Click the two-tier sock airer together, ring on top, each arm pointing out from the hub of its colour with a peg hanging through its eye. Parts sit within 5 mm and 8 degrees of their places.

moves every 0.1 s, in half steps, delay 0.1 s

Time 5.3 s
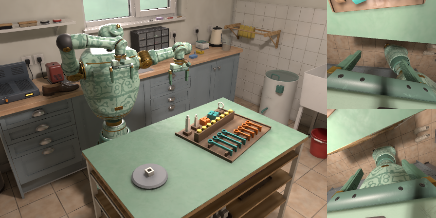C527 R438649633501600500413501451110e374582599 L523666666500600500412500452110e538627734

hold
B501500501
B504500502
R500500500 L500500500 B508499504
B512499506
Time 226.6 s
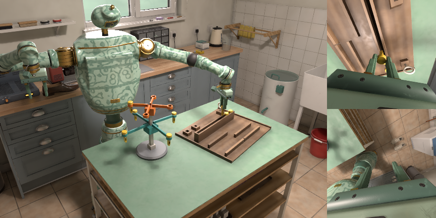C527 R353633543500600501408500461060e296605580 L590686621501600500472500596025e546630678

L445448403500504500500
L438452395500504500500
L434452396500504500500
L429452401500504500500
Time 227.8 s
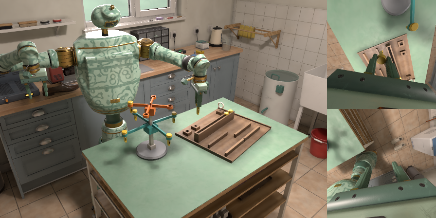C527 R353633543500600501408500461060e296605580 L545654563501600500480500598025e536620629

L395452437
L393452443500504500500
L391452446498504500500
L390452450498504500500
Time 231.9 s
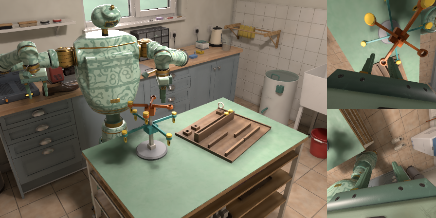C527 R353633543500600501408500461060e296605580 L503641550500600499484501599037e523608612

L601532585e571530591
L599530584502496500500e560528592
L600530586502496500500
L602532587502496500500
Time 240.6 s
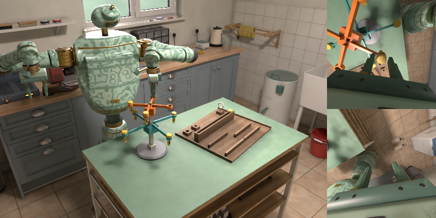C527 R353633543500600501408500461060e296605580 L487650582501600500487500599037e538608630

L500482500
L505470503500498500500
L525470507500492500500e510486519
L552480513500486500500e521498537
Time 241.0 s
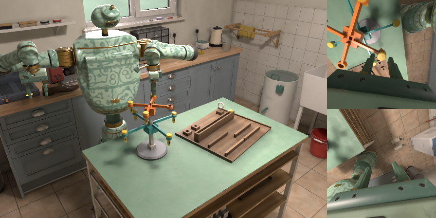C527 R352633543500600501408500461060e296605580 L488645582501600500486500599037e538605630

L584508520500480500500
L607534527500472500500
L620544531500468500500
L621546536500468500500
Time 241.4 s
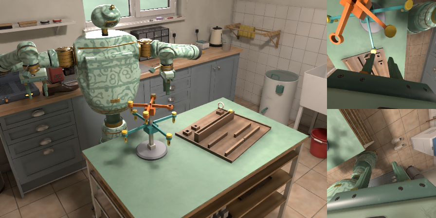C527 R353633543500600501408500461060e296605580 L508649587500600500468500595037e544608643

L618548539500468500500
L618548541500468498500
L619548545500468498500
L616548549498468498500
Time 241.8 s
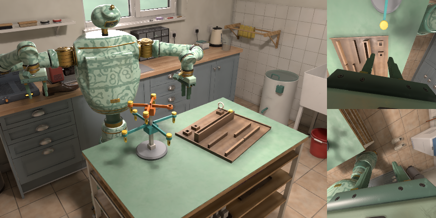C527 R353633543500600501408500461060e296605580 L534660596500600501446499584037e549613663

L616548553498466498500
L613548556500468498500
L612548558500468498500
L610548560498466500500
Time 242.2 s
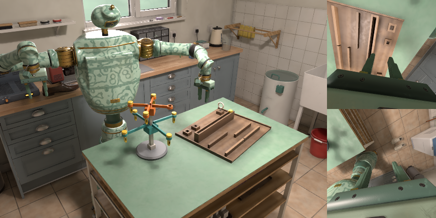C527 R353633543500600501408500461060e296605580 L560670608500600501427500568037e549615677

L609548564498466500500
L607548565500468498500
L604548569500468498500
L602548570500468498500
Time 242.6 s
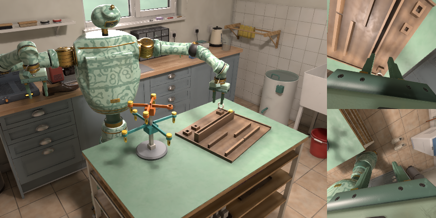C527 R353633543500600501408500461060e296605580 L584681622500600501412499547037e548615683

L598548570498470498500
L590548566498472498500
L562548548500480498500
L530548523500488498500
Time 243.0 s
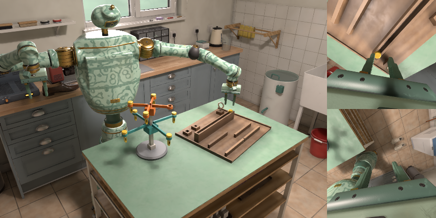C527 R353633543500600501408500461060e296605580 L604692638500600500404500527037e548619680

L511534506
L500520498
L498510498
L498506500
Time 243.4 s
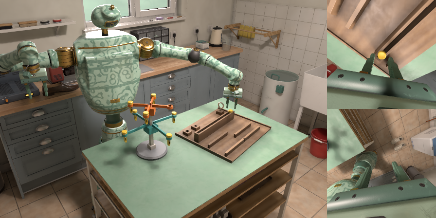C527 R353633543500600501408500461060e296605580 L607698640500600501403500523037e548623676

L500504500
hold
hold
hold
L498508500
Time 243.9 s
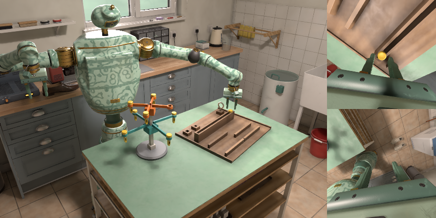C527 R353633543500600501408500461060e296605580 L607699640500600501403500524037e548624676

L498518502
L500524502
L500524502
L500516500
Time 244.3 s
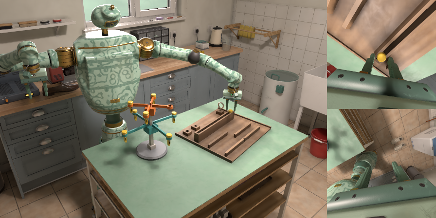C527 R353633543500600501408500461060e296605580 L607703640500600501403500524037e548625675

L500506500500500500463
hold
hold
hold
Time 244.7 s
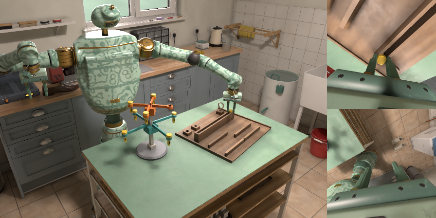C527 R353633543500600501408500461060e296605580 L607705640500600500403500523025e548627673

L500498502
L500484500
L500468500
L498450500
L498436500
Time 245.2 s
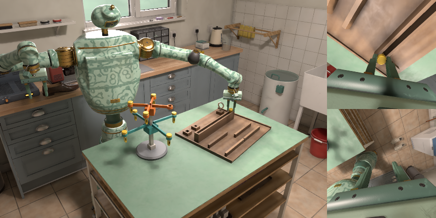C527 R353633543500600501408500461060e296605580 L607703640501600501403500523025e548625675

L495428497
L488426489
L462430467500502502500
L434432443500504502500
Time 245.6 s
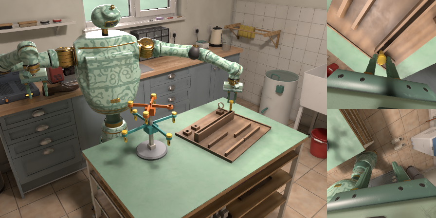C527 R353633543500600501408500461060e296605580 L605686639501600500403501523025e548618681

L417438427500504500500
L410446422500504502500
L410448422499504504500e504492482
L409448419500504502500e504494470
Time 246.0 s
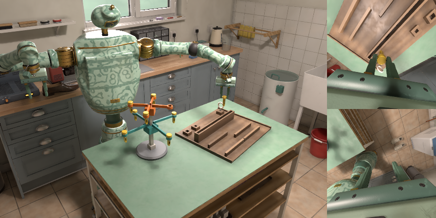C527 R352633543500600501408500461060e296605580 L589673624502600500403502526025e548614684

L409448419502506502500e505496458
L407448419
L407448419500504502500
L407448419500504502500
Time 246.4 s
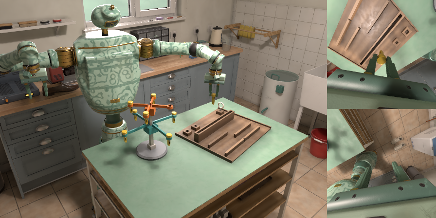C527 R353633543500600501408500461060e296605580 L569661607501600500404501529025e549613675

L408450421500504502500
L408448421500506502500
L408448421
L408448421500504500500
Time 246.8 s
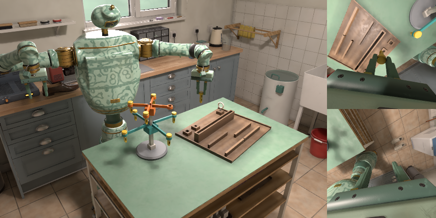C527 R353633543500600501408500461060e296605580 L549650589500600500405500532025e549611659

L410448424500504500500
L410448424500504500500
L410448422500506500500
L412450424
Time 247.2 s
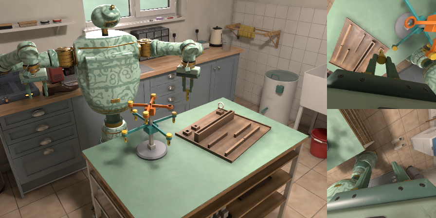C527 R353633543500600501408500461060e296605580 L529639571501600501406500535025e542603639

L420458432498504502500
L432470443
L456494464498502500500
L479516483
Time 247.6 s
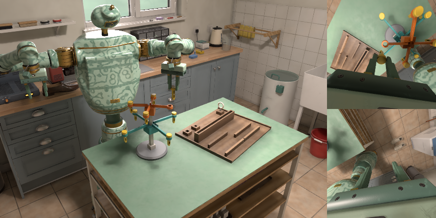C527 R352633543500600501408500461060e296605580 L511630556500600501407500538025e530595622

L493522494
L498516500
L500510500
L500506500
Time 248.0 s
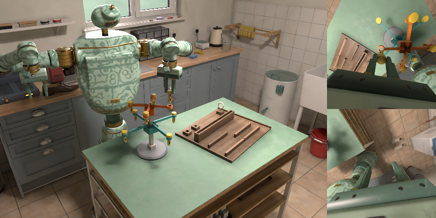C527 R353633543500600501408500461060e296605580 L508633553501600500408501538025e529597620

hold
L502500502
L502500502
hold
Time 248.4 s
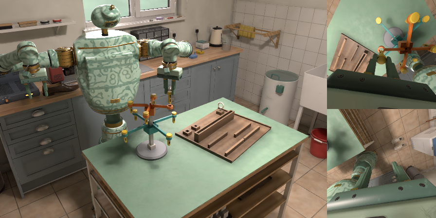C527 R353633543500600501408500461060e296605580 L509634553501600500408501538025e529597620

hold
L500504500
L500510500
L500516500
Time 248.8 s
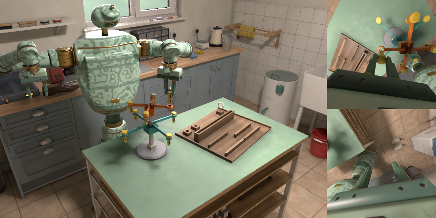C527 R352633543500600501408500461060e296605580 L509635553501600500408501538025e529598620

L502524502
L502536502
L500544500500500502500
L500546500e505538503
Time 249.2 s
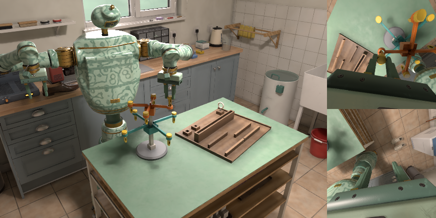C527 R353633543500600501408500461060e296605580 L509642553500600500408500538025e530601620

L500540502e504534501
L500528502
L500514500500500500512
L500506500
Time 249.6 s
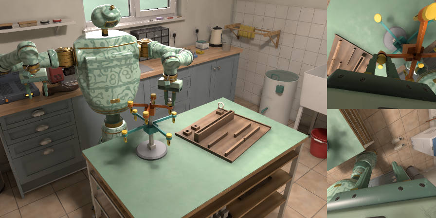C527 R353633543500600501408500461060e296605580 L509649553500600500408500538025e531608620

hold
hold
L500496502
L500482502
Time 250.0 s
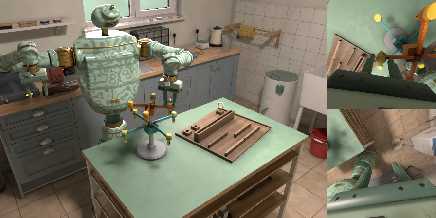C527 R353633543500600501408500461060e296605580 L509650553500600500408500538037e531609620

L503470505500498500491
L517472516500494500500
L538484533500488498500
L565510552500478500500
